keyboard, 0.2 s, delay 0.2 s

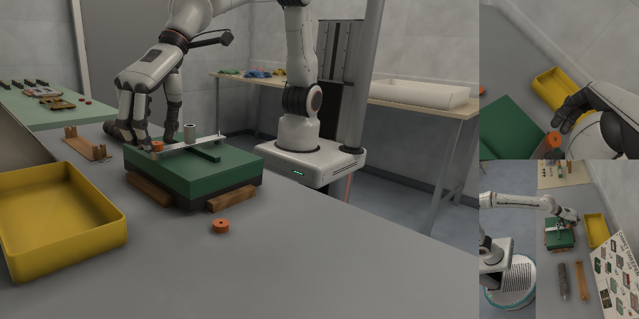R -168 207 654, 0 100 0, -57 0 -82, 42, tips 21 35 177, 34 98 178, 9 98 178, -14 57 94, -31 55 85. Camera 1145, 1 35 93, 100 -4 0

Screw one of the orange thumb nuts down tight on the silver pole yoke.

> a1 r1 s1 q11 x1
